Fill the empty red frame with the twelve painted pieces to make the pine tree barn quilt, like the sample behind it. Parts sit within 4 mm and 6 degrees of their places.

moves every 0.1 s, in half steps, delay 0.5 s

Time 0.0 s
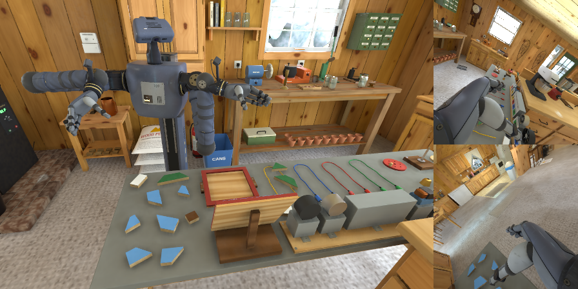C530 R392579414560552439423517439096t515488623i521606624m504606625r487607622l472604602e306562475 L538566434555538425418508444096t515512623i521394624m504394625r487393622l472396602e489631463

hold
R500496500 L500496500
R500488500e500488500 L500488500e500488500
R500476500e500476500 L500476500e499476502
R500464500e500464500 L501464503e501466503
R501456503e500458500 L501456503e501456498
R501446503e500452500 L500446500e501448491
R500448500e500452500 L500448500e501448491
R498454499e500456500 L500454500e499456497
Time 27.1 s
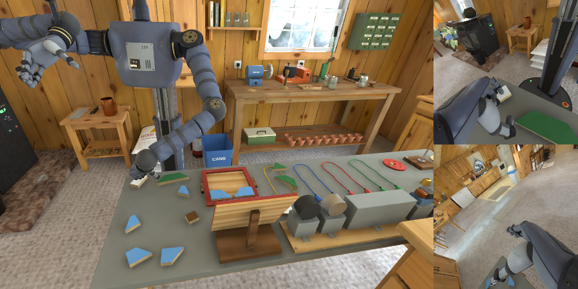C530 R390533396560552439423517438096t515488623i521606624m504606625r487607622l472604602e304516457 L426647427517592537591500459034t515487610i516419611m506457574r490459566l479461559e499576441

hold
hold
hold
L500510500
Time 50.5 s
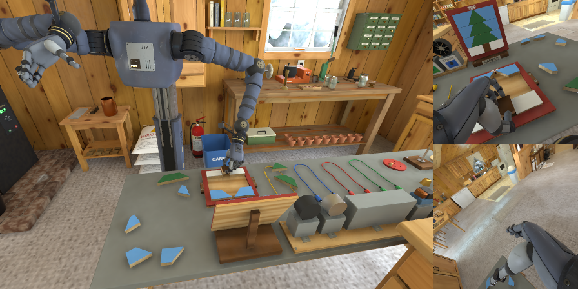C530 R390533396560552439423517439096t515488623i521606624m504606625r487607622l472604602e304516457 L513650442459591493484500599021t517478607i517429608m506455563r490457556l478458550e550550521

L500502500499498502500
L502504501496498502500
L501510503
L499516502
L498518499
L500518500
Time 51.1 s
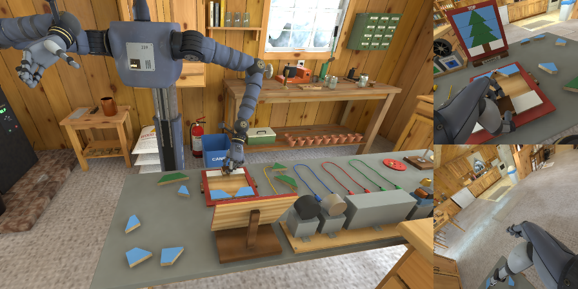C530 R390533396560552439423517438096t515488623i521606624m504606625r487607622l472604602e304516457 L513650442459591493484500599021t517478607i517429608m506455564r490457557l478458551e550550521

L500512500
L499508504
hold
hold
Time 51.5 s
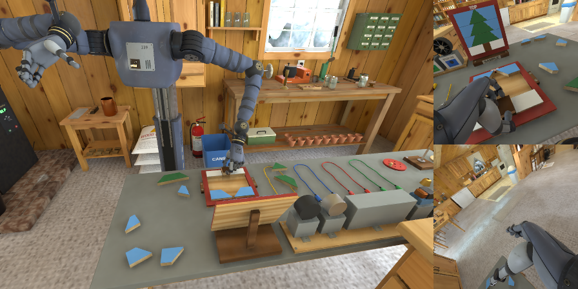C530 R390533396560552439423517438096t515488623i521606624m504606625r487607622l472604602e304516457 L513652442458591491483502599021t517478607i517429608m506455564r490458557l478458551e548554523

L499500502
hold
hold
Li501507498
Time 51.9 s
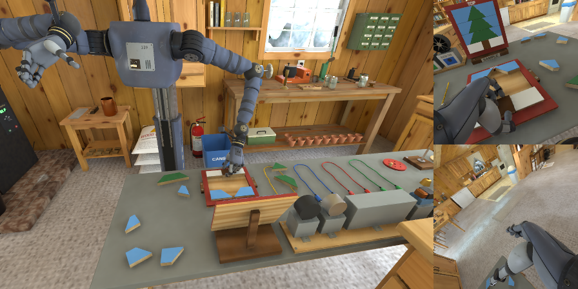C530 R390533396560552439423517439096t515488623i521606624m504606625r487607622l472604602e304516457 L512655442458591491483502599021t517478607i517429608m506455564r490458557l478458551e547556523

Lt500497499i501505498
L500502500t500499500i500502500
Lt500501500i500499500
L500500500t500502500i500498500
L500496500t499504500i499496500
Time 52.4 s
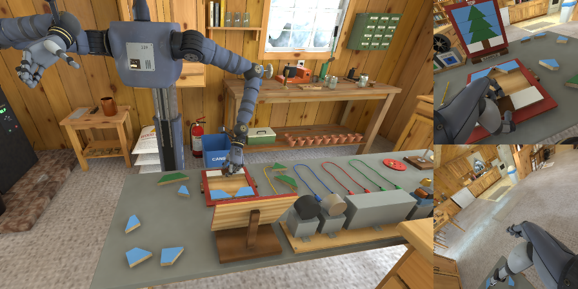C530 R390533396560552439423517439096t515488623i521606624m504606625r487607622l472604602e304516457 L512655443458591491483502599021t517478607i517429608m506455564r490458557l478458551e547556524

L498488499t499506501i499493500m500501504r500501502l500502502
L493478496500498500500i499495499m500500506r500503504l500501503
L474464481500494500500t500502500m500500506r500502506l501502506
L450456460500490500500m500500506r500500504l501501504
L423464435500486500500r500501503l500500503
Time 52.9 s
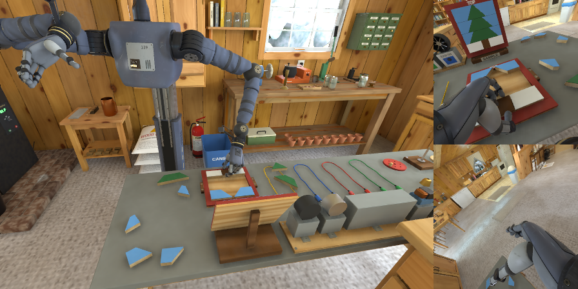C530 R390533396560552439423517439096t515488623i521606624m504606625r487607622l472604602e304516457 L512656443458591491483502599023t517479607i517428608m506455564r490458557l478458551e547556524

L403482422500482500500m500501503r500500502l500500502e492552432
L396494415500478500500r500500502e472584434
L395498412500478500500r500500502e449606443
L392498413500480500500r500500502l500500501e427618447
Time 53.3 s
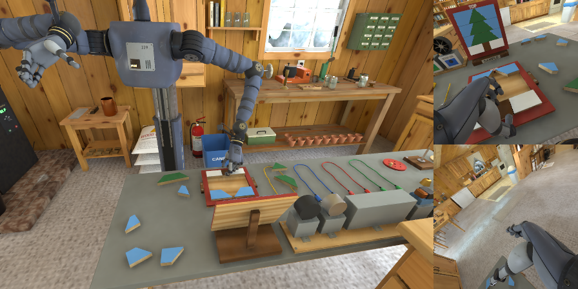C530 R390533396560552439423517438096t515488623i521606624m504606625r487607622l472604602e304516457 L510651441458590491481501598031t516485607i516422608m506456569r490460561l478460555e548554523

L392498413500480500500
L392498413500478500500
L391498411500478500500
L392498413500480500500e375578425
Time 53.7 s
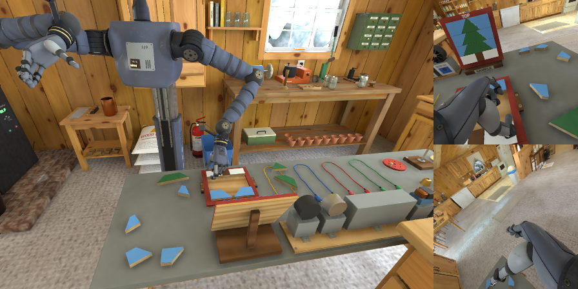C530 R390533396560552439423517439096t515488623i521606624m504606625r487607622l472604602e304516457 L492647426460590485468501595030t516484607i516422607m506457574r490460564l479460558e546563511

L392498413500480500500e372558418
L394502414500478500500e366540419
L395508416500478500500e365524421
L405522426500482500500e387504421
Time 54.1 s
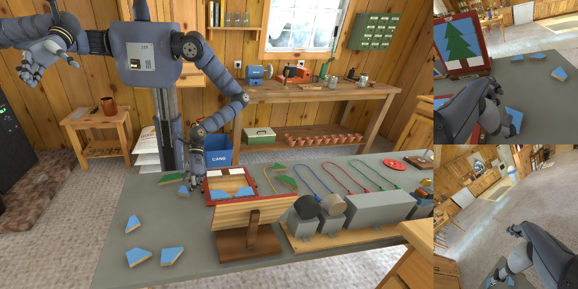C530 R390533396560552439423517439096t515488623i521606624m504606625r487607622l472604602e304516457 L472647409462590480456501590030t516484607i516422607m506457574r490460566l478460559e527588499

L422532440500484500500e412490426
L456530461500490500500
L482520483
hold
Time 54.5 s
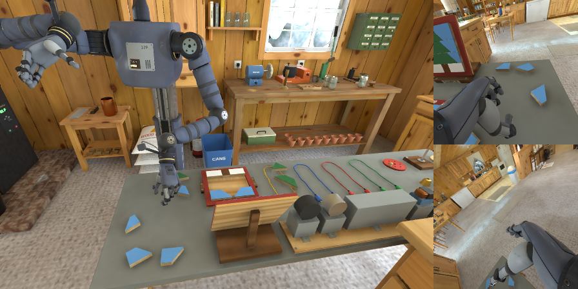C530 R390533396560552439423517439096t515488623i521606624m504606625r487607622l472604602e304516457 L448646390465590475443500582030t516484607i516422607m506457574r490460566l478460559e500602483

L501502503
hold
L500502500500498500500
hold
